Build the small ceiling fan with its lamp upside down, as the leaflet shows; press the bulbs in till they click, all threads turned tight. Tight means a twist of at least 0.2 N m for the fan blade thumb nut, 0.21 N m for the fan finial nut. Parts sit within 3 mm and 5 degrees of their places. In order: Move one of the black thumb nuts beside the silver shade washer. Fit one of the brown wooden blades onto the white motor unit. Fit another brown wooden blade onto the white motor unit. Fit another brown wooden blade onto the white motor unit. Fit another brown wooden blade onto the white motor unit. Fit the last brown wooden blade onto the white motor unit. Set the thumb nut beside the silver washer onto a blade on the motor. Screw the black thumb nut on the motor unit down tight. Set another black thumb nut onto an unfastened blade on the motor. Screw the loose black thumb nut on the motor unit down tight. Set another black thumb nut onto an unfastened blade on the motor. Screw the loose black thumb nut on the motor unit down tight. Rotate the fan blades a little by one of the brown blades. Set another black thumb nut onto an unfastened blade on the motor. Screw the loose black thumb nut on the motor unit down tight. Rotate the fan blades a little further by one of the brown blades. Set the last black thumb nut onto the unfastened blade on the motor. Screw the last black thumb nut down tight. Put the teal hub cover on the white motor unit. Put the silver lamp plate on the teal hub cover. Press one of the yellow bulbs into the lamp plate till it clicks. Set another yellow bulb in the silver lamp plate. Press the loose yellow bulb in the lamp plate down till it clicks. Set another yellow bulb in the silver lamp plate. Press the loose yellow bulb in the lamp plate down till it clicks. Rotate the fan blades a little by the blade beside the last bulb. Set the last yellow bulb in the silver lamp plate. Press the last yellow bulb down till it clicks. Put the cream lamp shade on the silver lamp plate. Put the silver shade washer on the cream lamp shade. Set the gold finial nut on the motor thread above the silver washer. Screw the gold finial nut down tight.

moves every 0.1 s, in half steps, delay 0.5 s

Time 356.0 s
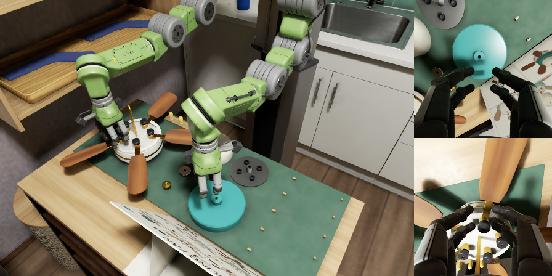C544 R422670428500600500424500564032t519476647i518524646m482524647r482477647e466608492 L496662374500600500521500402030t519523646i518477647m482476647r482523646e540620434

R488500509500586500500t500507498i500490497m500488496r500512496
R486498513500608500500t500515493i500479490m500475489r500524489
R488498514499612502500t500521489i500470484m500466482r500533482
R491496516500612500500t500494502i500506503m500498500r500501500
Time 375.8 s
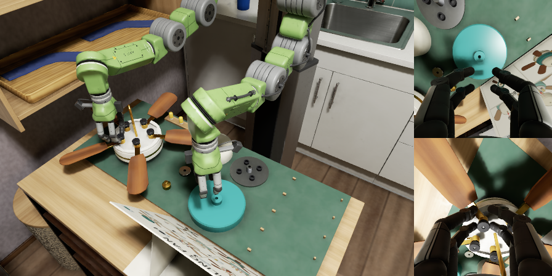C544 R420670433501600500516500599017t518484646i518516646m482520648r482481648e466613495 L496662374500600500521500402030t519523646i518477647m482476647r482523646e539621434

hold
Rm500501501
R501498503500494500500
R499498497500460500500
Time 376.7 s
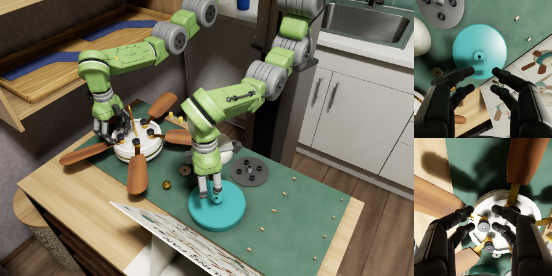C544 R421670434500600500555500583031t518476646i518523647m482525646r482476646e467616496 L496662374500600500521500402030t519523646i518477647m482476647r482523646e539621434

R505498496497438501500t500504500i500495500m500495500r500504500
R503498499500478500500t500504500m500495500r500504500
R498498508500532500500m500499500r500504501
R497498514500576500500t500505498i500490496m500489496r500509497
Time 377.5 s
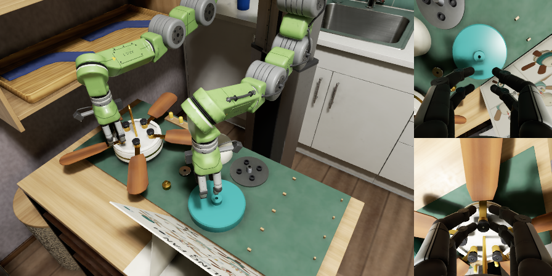C544 R421670430500600500451500587019t518482646i518517647m482520647r482481646e466609493 L496662374500600500521500402030t519523646i518477647m482476647r482523646e539621434

R505496512500562500500t500504497i500494497m500476489r500521490
R503496506500530500500t500492502i500510504m500493497r500506498
R502496504t500484504i500522506m500505500r500494501
Rt500485504i500523506m500506501r500493501
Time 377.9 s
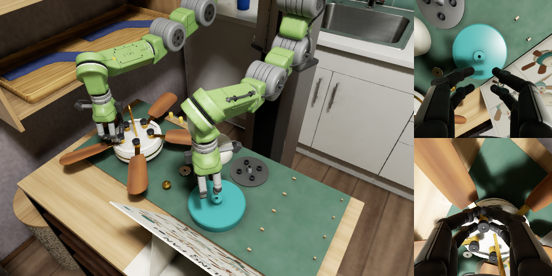C544 R420670433500600500512500599000t518492642i518502640m482518646r482484645e466613495 L496662374500600500521500402030t519523646i518477647m482476647r482523646e539621434

Ri500515503m500506500r500492501
Rr500496500
Rm500501500r500499500
R501490503
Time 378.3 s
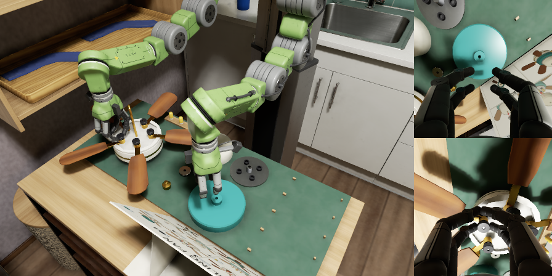C544 R420670435500600500555500583000t518490643i518503641m482518646r482483646e467616496 L496662374500600500521500402030t519523646i518477647m482476647r482523646e539621434

R501476503t500501500
R498454499500502500500i500499500
R496436495500504500500
R492414491500510500500
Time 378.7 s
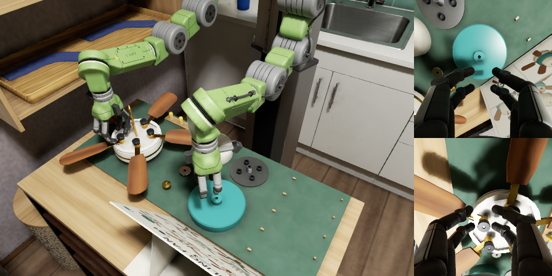C544 R421670434500600500556500583033t518475647i518524646m482524646r482475647e467616496 L496662374500600500521500402030t519523646i518477647m482476647r482523646e539621434

R492402486500520500500
R495408485500538500500
R498426487500554500500
R502456488500566500500
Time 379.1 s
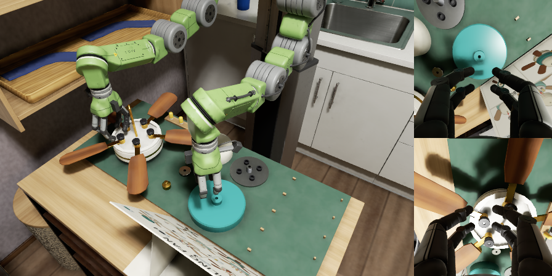C544 R420665434500600500557500582033t518476647i518525646m482524647r482476646e466614495 L496662374500600500521500402030t519523646i518477647m482476647r482523646e539621434

R508488491500572500500
R513528494500568500500
R516558496500560500500
R519584499500544500500
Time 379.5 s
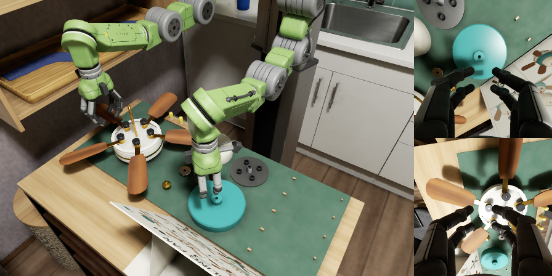C544 R419646431500600500569500572032t518476647i518524646m482524647r482476646e463601491 L496662374500600500521500402030t519523646i518477647m482476647r482523646e539621434

R519594504500528500500
R518588505500516500500
R514572503
R511550504
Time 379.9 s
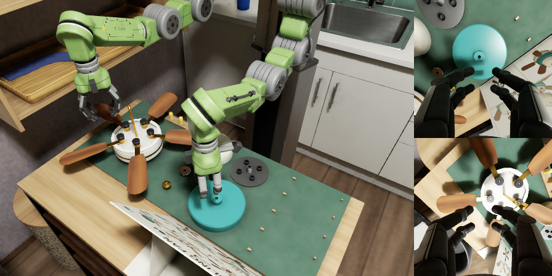C544 R420643428500600500596500529032t518476647i518524646m482524647r482476646e463600489 L496662374500600500521500402030t519523646i518477647m482476647r482523646e539621434

R507528504
R502512504
hold
R500498504
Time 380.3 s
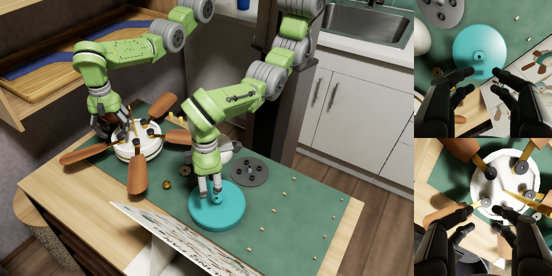C544 R423662427500600501600500506032t518476647i518524646m482524647r482476646e466613490 L496662374500600500521500402030t519523646i518477647m482476647r482523646e539621434

hold
Rt500503500i500498500m500497500r500502500
R501498505t500508500i500492500m500492500r500508500
R500498507t500506500i500494500m500494500r500506500
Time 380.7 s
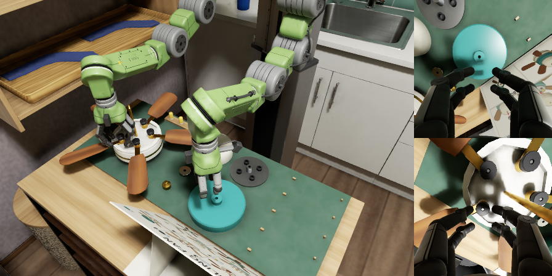C544 R425670427500600501600500505032t518476647i518524646m482524647r482476646e468616491 L496662374500600500521500402030t519523646i518477647m482476647r482523646e539621434

R500498507t500510496i500485495m500484495r500516495
Rt500524488i500465481m500467482r500533482
Rt500536477i500451464m500455466r500545466
R500496504498504499500t500537476i500450462m500464471r500536471
R500494504498516499500t500536478i500451465m500466475r500534475
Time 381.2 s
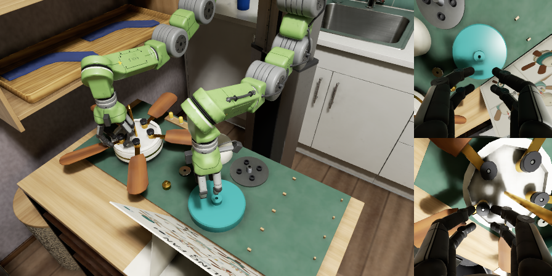C544 R425670427500600501600500505024t518481647i518520647m482520647r482480647e468617491 L496662374500600500521500402030t519523646i518477647m482476647r482523646e539621434

R497494501499528502500i500451465m500466475
R496494500499534502500t500535478i500450462m500464472r500535473
R497494498500534500500i500449462r500536472
R495494497500536500500
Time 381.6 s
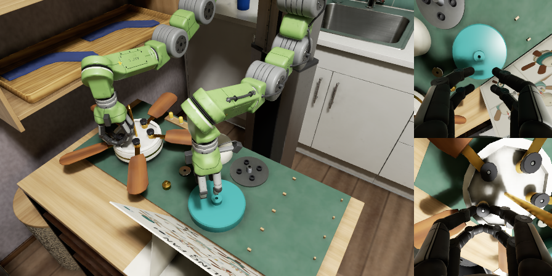C544 R425670428500600501600500505018t519484645i518518645m482505640r482495640e468617491 L496662374500600500521500402030t519523646i518477647m482476647r482523646e539621434

R494494499499536502500
R494494499499536502500
R494494499499534502500
R495494497499524502500
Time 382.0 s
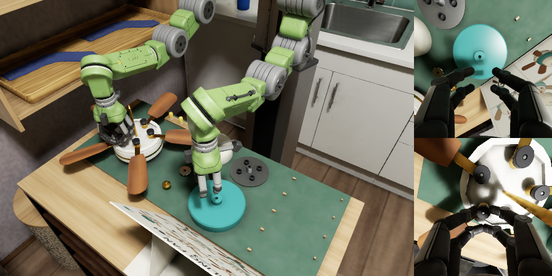C544 R424670429500600500599500488016t518485644i518517645m482505641r482496640e467618492 L496662374500600500521500402030t519523646i518477647m482476647r482523646e539621434

hold
hold
hold
hold
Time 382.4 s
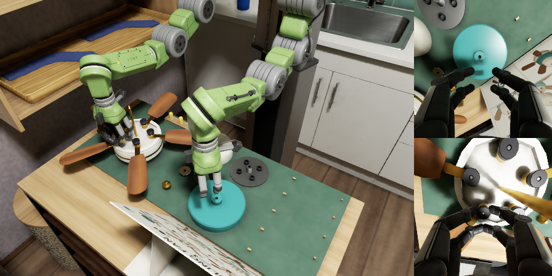C544 R423670429501600500592500461016t518485644i518517645m482505641r482496641e467617492 L496662374500600500521500402030t519523646i518477647m482476647r482523646e539621434

Rt500528485i500458474m500471480r500529480
Rt500510496i500483494m500489495r500511495
Rt500499500i500500501m500500501r500500501
Rt500499500i500501500m500501500r500499500
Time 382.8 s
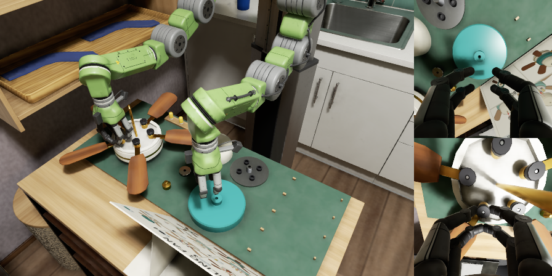C544 R423670429500600500589500455017t519485645i518518645m482505641r482496641e466617492 L496662374500600500521500402030t519523646i518477647m482476647r482523646e539621434

R500496500500500500500t500499499i500501499m500501499r500499499
Rt500499499i500501499m500501499r500499499
Rt500497500i500503500m500502500r500497500
Rt500497500i500503500m500502500r500498500
R501498505i500501500m500503500r500497500
Rt500499501i500501500m500509503r500491503
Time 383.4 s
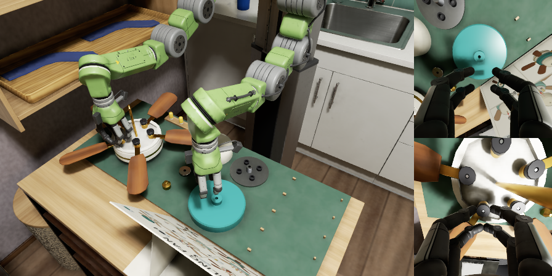C544 R422670428500600500589500454022t519482645i518520646m482507642r482493642e466617491 L496662374500600500522500402030t519523646i518477647m482476647r482523646e539621434

Rt500499502m500511504r500488504
Rt500498502m500511504r500489504
Rm500507502r500493502
Ri500501501m500504501r500496501
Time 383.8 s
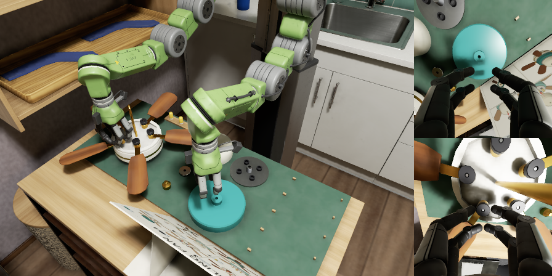C544 R422670428500600500589500454027t519480645i518522646m482509642r482491642e466617491 L496662374500600500521500402030t519523646i518477647m482476647r482523646e539621434

Rt500499500m500503501
R502498504500496500500
R506498501500470500500
R509498501498444499500
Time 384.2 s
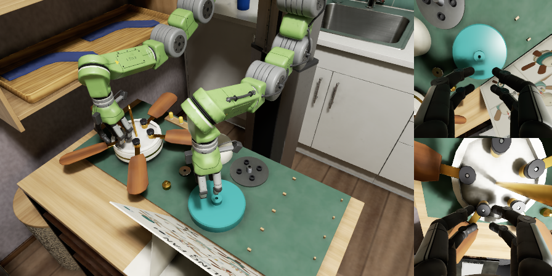C544 R422670428500600500589500454030t519477647i518523646m482520646r482480646e466617491 L496662374500600500521500402030t519523646i518477647m482476647r482523646e539621434

R512498500498432499500
R512498500500436500500
R508498502500460500500
hold
R501498503500498500500
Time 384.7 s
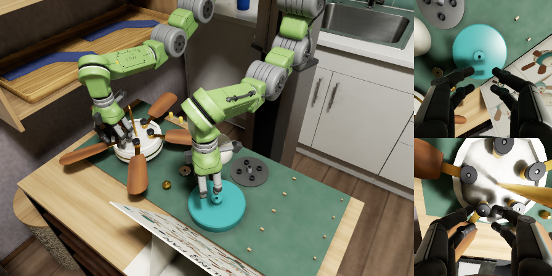C544 R422670428500600500591500458032t519476647i518524647m482524647r482477646e467617491 L496662374500600500521500402030t519523646i518477647m482476647r482523646e539621434

R501498503
Rt500503500i500497500m500497500r500502501
Rt500509500i500491500m500491500r500507501
Rt500504500i500497500m500497500r500502500
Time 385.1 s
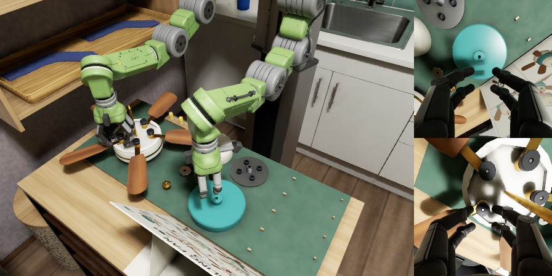C544 R425670427501600500600499504032t519476647i518524647m482524647r482477646e467617491 L496662374500600500521500402030t519523646i518477647m482476647r482523646e539621434

Rt500512496i500483494m500483494r500517494
Rt500526487i500463480m500465480r500535480
Rt500538476i500450463m500453464r500547465
Rt500538475i500449461m500463470r500537471
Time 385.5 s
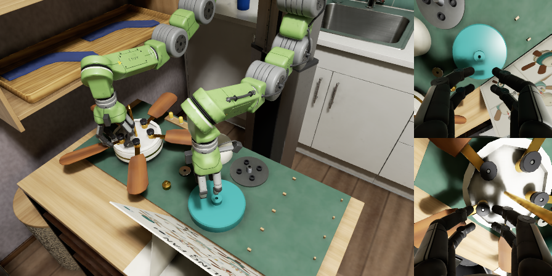C544 R425670427501600500600499505031t519477647i518524647m482523647r482477646e467616491 L496662374500600500521500402030t519523646i518477647m482476647r482523646e539621434

Rt500538475i500448460m500463471r500537471
hold
hold
R501496503499502502500
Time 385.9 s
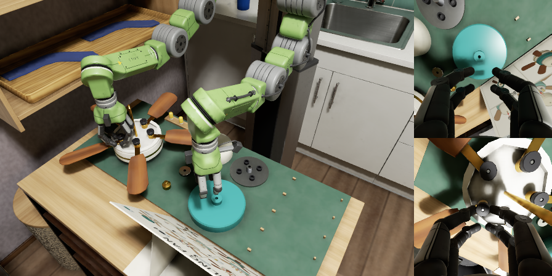C544 R425670427501600500600499505019t519483646i518518646m482506641r482494641e467617491 L496662374500600500521500402030t519523646i518477647m482476647r482523646e539621434

R498496503499516502500
R498494503500528500500
R495496504500534500500
R495496504500536500500
R495494504500538500500
R495496504500538500500
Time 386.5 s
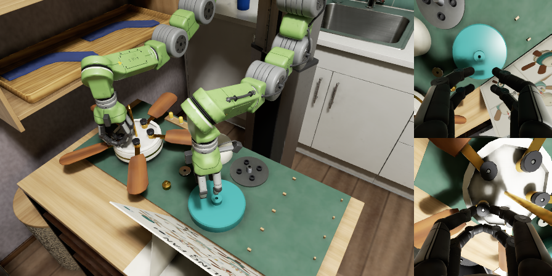C544 R425670427500600500600500505017t518484645i518517646m482504641r482495641e468617491 L496662374500600500521500402030t519523646i518477647m482476647r482523646e539621434

R495496504500538500500
R497496505500536500500
R502496508500522500500i499451461m500463470
hold
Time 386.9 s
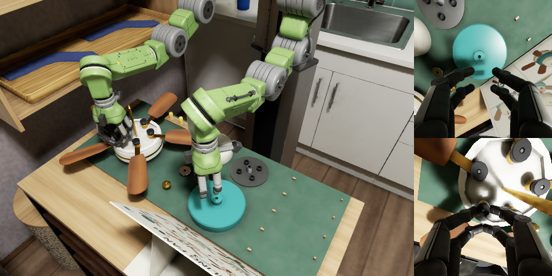C544 R423670428501600500598499480017t517484645i518517646m482504641r482495641e467617491 L496662374500600500521500402030t519523646i518477647m482476647r482523646e539621434

hold
hold
hold
Rt501535479i499455467m500466474r500534475
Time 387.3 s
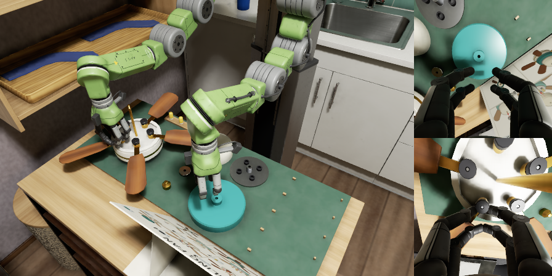C544 R422670427500600500590500456014t518484645i518514645m482504641r482495641e466616491 L496662373500600500522500402030t519523646i518477647m482476647r482523646e539621434

Rt501517493i499476489m500483491r500517491
Rt500499500i500499500m500499500r500501500
Ri500501500m500501500r500499500
Rt500499499m500501499
Rt500500499i500501499m500501499r500499499
Rt500499499i500503499m500502499r500498499
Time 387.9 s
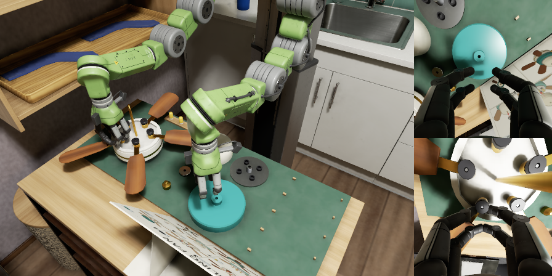C544 R422670427500600500589500455014t517484646i518515646m482504641r482495641e466617491 L496662374500600500521500402030t519523646i518477647m482476647r482523646e540621434

Rt501496500i500507500m500511503r500490503
Rt501495500m500513504r500487504
Rt501495501m500513504r500488504
Rt501499501i500502501r500492503
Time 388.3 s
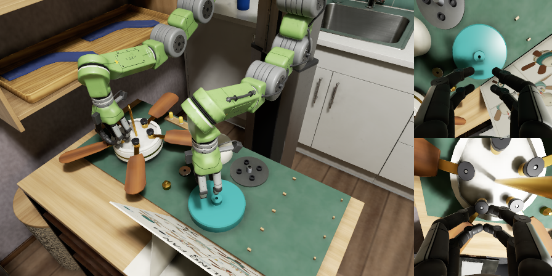C544 R422669428500600500589500454021t517480646i518517646m482507642r482493642e466616491 L496662374500600500521500402030t519523646i518477647m482476647r482523646e540621434

Rt500501500m500505501
Rt500502500r500497501
Rm500502501
hold
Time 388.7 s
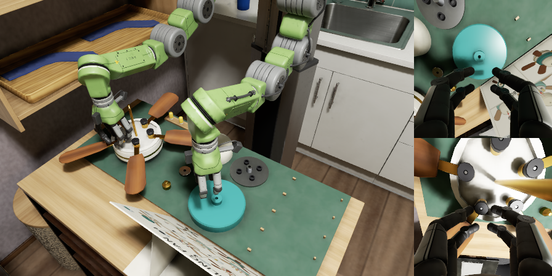C544 R422670428500600500589500454031t518475646i518523646m482517644r482483645e466616491 L496662374500600500521500402030t519523646i518477647m482476647r482523646e540621434

hold
R505498503500480500500
R508498502500452500500
R511498501500434500500
R512498502500430500500
R511498501500450500500
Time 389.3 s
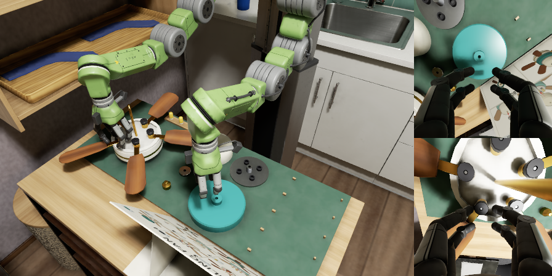C544 R422670428500600500589500454032t518476647i518524647m482524646r482476647e466616491 L496662374500600500521500402030t519523646i518477647m482476647r482523646e539621434

hold
hold
hold
R499498509t500504500i500496500m500496500r500504500
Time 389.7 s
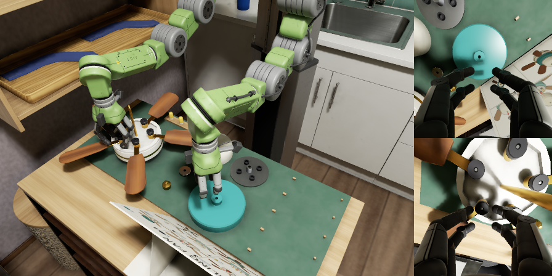C544 R424670428500600500599500483032t518476647i518524647m482524647r482476647e467616491 L496662374500600500521500402030t519523646i518477647m482476647r482523646e539621434

R498498512t500510500i500490500m500490500r500510500
R499498511t500504499i500494498m500494498r500506498
Rt500517493i500475489m500475489r500525489
R501498505t500529484i500458474m500460475r500540475
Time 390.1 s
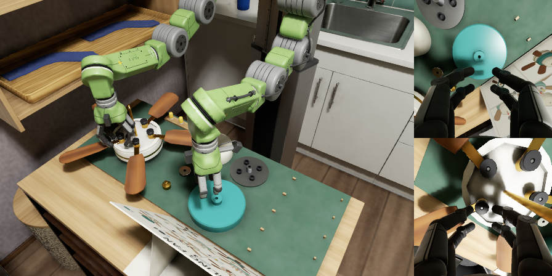C544 R425670427500600500600500505032t518476647i518524647m482524647r482476647e468616491 L496662374500600500521500402030t519523646i518477647m482476647r482523646e539621434

Rt500538475i500450461m500456465r500545464
R500496504500514500500t500537476i500451462m500464472r500536471
R497496505500528500500t500537476i500450462m500464472r500536471
R495496504500534500500
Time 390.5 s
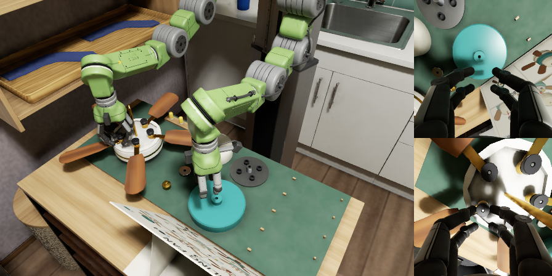C544 R424670428500600500600500505021t518482647i518519647m482518646r482483646e468617492 L496662374500600500521500402030t519523646i518477647m482476647r482523646e539621434

R495496504500536500500
R495496504499536502500
R495496504499536502500
R495496504500536500500
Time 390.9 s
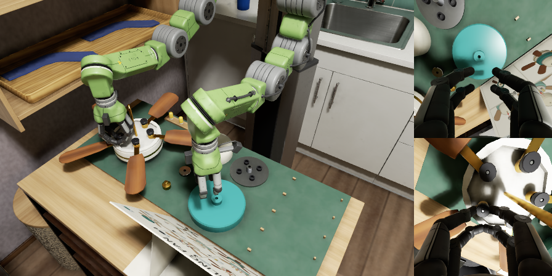C544 R424670429500600500600500498017t518484645i518517645m482505640r482496640e468618492 L496662374500600500521500402030t519523646i518477647m482476647r482523646e539621434

R495496504500534500500
R497496505500524500500
hold
hold
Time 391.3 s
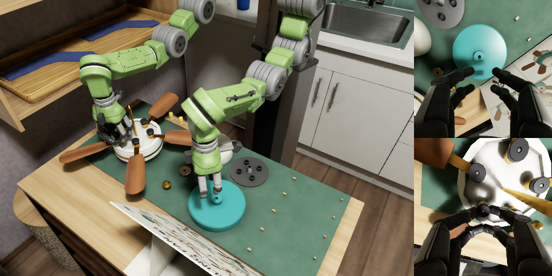C544 R423670429500600500597500476017t516484645i518517645m482505640r482496640e467617492 L496662374500600500521500402030t519523646i518477647m482476647r482523646e539621434

Rt503529484i499458474m500471480r500529480
Rt501511496i500484494m500489495r500511495
Rt500499500i500500501m500500501r500501500
Rt500499500i500501500m500501500r500499500
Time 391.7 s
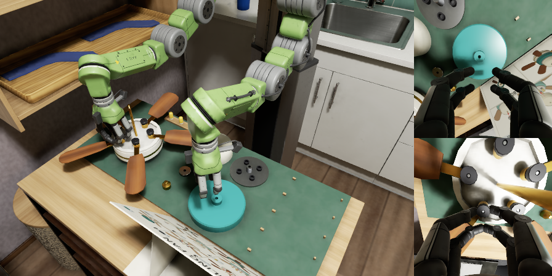C544 R422670429501600500590500455017t515484645i518517645m482505640r482496640e466617492 L496662374500600500521500402030t519523646i518477647m482476647r482523646e539621434

Rt500498499i500501499m500501499r500499499
Rt500498500i500501499m500501499r500499499
Rt500497500i500502500m500503500r500498500
Ri500502500m500502500r500498500
Rt500499500
Rm500503501r500497501
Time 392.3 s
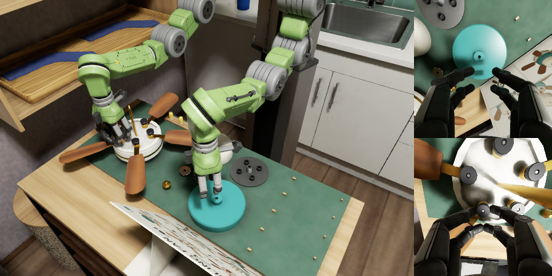C544 R422670429500600500589500455022t515482646i518520647m482507642r482494642e466617492 L496662374500600500521500402030t519523646i518477647m482476647r482523646e539621434

Rt502499501m500509503r500491503
Rt502498501i500501500m500511504r500488504
Rt502498501m500510504r500489504
Rm500507502r500493502
Rt501499500m500504501r500496501
R501496503
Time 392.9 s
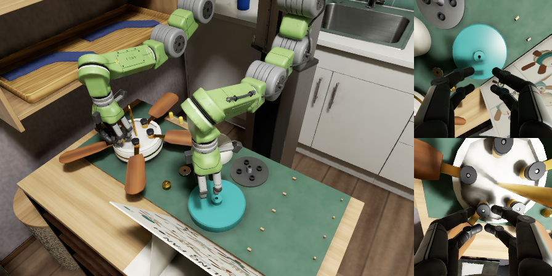C544 R422670429500600500589500454028t515479645i518522646m482510641r482491641e466617492 L496662374500600500521500402030t519523646i518477647m482476647r482523646e539621434

R501488503
R501478503
R501460505
R501440505
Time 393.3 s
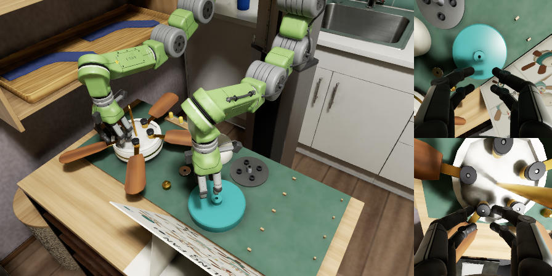C544 R422670429500600500589500454030t517477646i518523646m482521646r482479646e466617492 L496662374500600500521500402030t519523646i518477647m482476647r482523646e539621434

R500422504
R499412506
R493416517
R484428532
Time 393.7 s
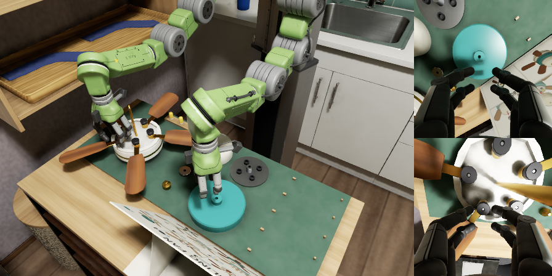C544 R422668429500600500589500454031t518476646i518523646m482523646r482477646e466616492 L496662374500600500521500402030t519523646i518477647m482476647r482523646e539621434

R473448556
R466468575
R464488595
R469504607
